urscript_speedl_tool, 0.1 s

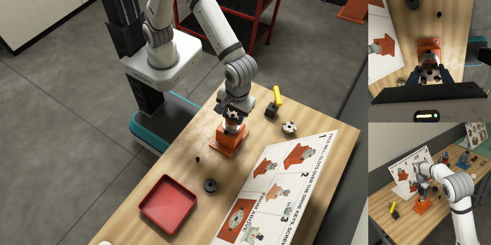R 112 703 461, -1 100 0, -81 -1 59, 48. Base. Camera 864, -7 84 54, 100 8 0

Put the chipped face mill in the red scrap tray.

speedl(in_tool([-0.001, 0.002, -0.005, 0.00, 0.00, 0.00]), a=5)
rq_move(167)
set_base([0.000, 0.000, 0.00])
